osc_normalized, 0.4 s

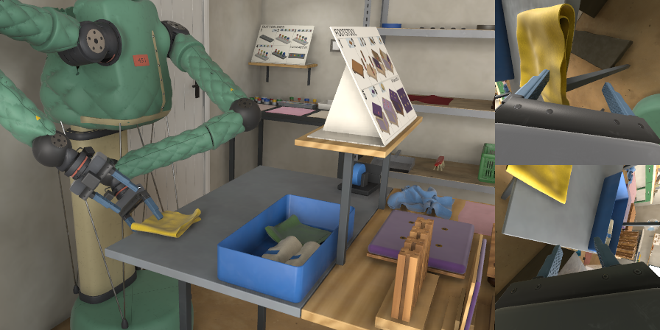R 515 -566 957, 59 49 -64, 49 41 76, 60. L 408 -350 778, 71 0 -71, -71 0 -71, 100. Base. Camera 1311 -1423 1385, -44 85 -28, 88 47 2

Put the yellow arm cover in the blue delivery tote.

[-0.001, 0.003, 0.002, 0.000, 0.000, 0.000, -0.10, 0.055, -0.002, 0.061, -0.007, 0.004, 0.001, -0.05, 0.000, 0.000, 0.000]
